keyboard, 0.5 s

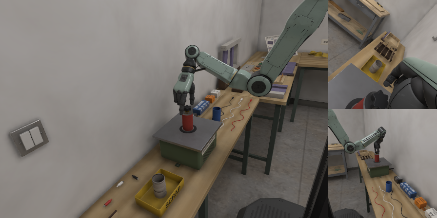R 71 450 914, 0 100 0, -54 0 -84, 63, tips 19 -1 149, 18 111 150, 8 52 89, -14 48 79. Camera 1507, -4 44 90, 100 9 0

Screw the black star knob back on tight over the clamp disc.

> s1 x6 thumb 0 6 0 index 0 -6 0
